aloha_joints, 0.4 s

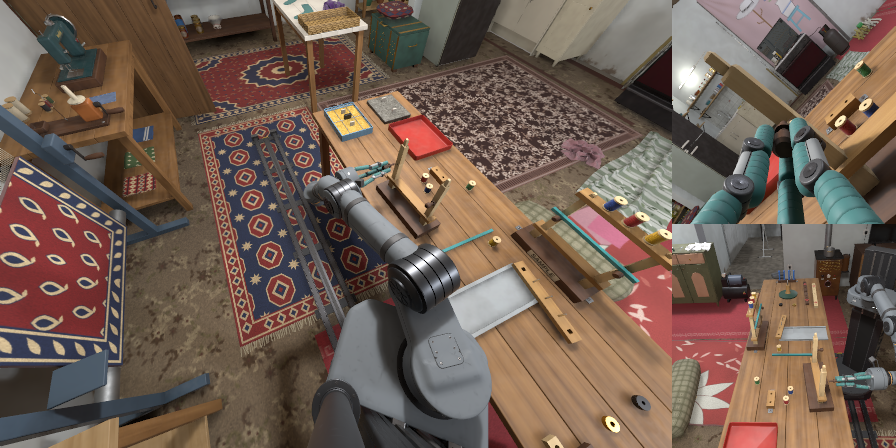R joints -30 -20 96 46 -123 113 -68, 696 220 185, 71 -70 -1, -70 -71 -12, 18. Torso joints 836. Base. Camera 5 191 854, 49 17 -86, 32 -95 0
[-0.530, -0.347, 1.673, 0.804, -2.149, 1.978, -1.191, 0.14, 0.836, 0.000, 0.000, 0.000]

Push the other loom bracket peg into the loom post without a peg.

[-0.542, -0.317, 1.727, 0.742, -2.166, 1.960, -1.188, 0.08, 0.836, 0.000, 0.000, 0.000]
